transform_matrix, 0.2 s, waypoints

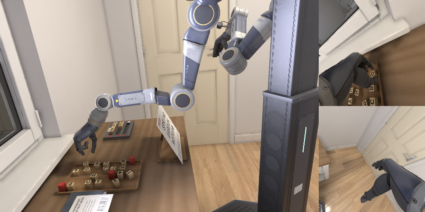R 422 -165 335, 0 0 -100, 100 0 0, 96, tips 15 -12 123, 21 106 124, 4 106 125, -13 107 122, -28 104 102. L 326 651 68, 0 0 -100, -22 -98 0, 13, tips 15 -27 124, 15 -67 126, 6 -43 74, -10 -40 66, -21 -39 59. Base. Camera -587 724 550, 85 -40 -34, -46 -88 -10
right matrix: 0.000 1.000 -0.002 0.422 1.000 0.000 -0.002 -0.165 -0.002 -0.002 -1.000 0.335; gripper: 0.096; thumb: 0.015 -0.012 0.123; index: 0.021 0.106 0.124; middle: 0.004 0.106 0.125; ring: -0.013 0.107 0.122; little: -0.028 0.104 0.102
left matrix: 0.975 -0.220 -0.004 0.326 -0.220 -0.975 -0.003 0.651 -0.003 0.004 -1.000 0.068; gripper: 0.013; thumb: 0.015 -0.027 0.124; index: 0.015 -0.067 0.126; middle: 0.006 -0.043 0.074; ring: -0.010 -0.040 0.066; little: -0.021 -0.039 0.059
base: 0.000 0.000 0.000

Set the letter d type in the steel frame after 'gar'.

right matrix: 0.000 1.000 -0.001 0.422 1.000 0.000 -0.002 -0.165 -0.002 -0.001 -1.000 0.335
left matrix: 0.979 -0.203 0.000 0.313 -0.203 -0.979 0.003 0.662 -0.001 -0.003 -1.000 0.051; middle: 0.006 -0.044 0.074
